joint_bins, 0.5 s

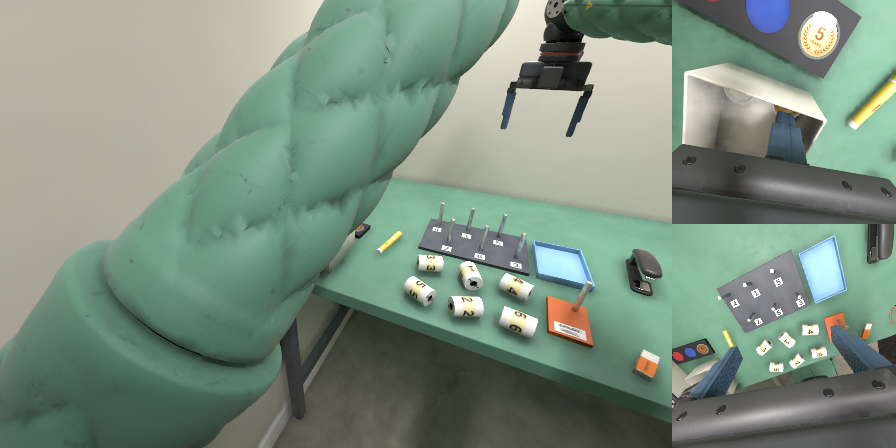R joints 117 4 -101 56 -63 97 -129, 906 117 338, 0 0 -100, 0 -100 0, 110. L joints 134 -13 141 111 -129 -48 -44, 692 474 56, 0 0 -100, 31 -95 0, 0. Torso joints 487. Camera 135 57 471, 68 53 -50, 61 -79 -1

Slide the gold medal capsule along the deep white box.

128 128 128 128 128 128 128 255 120 132 133 129 136 138 123 0 128
